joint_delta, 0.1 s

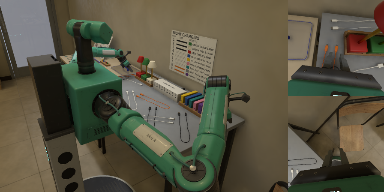R joints 122 90 -101 125 -91 102 -112, 426 -484 217, 21 -14 -97, -57 -82 0, 25. L joints 101 69 -120 58 121 -45 -30, 690 711 63, 56 -8 -83, -13 -99 1, 25. Torso joints 537. Base. Camera -223 -883 723, 49 74 -45, 83 -55 1

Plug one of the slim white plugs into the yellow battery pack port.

R500499500500500500500500 L477486508481515508488500
